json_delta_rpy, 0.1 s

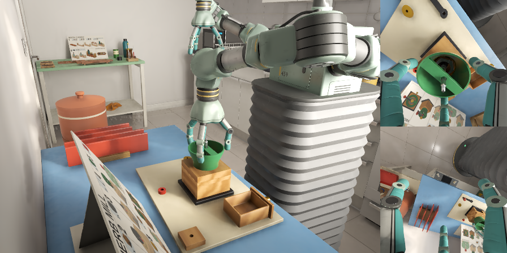R 314 -323 377, 0 0 -100, 0 100 0, 142, tips 0 -82 147, 71 41 147, -71 41 147. L 487 116 150, 0 0 -100, -99 16 0, 111, tips 0 64 147, 53 -34 147, -56 -30 147. Base. Camera 794 777 513, -33 -86 -38, -93 36 0

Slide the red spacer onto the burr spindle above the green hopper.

{"left": {"position": {"x": -0.1, "y": 0.1, "z": 0.4}, "grip": 0.79, "index": {"index_x": 0.3, "index_y": 1.5, "index_z": 0.1}}}
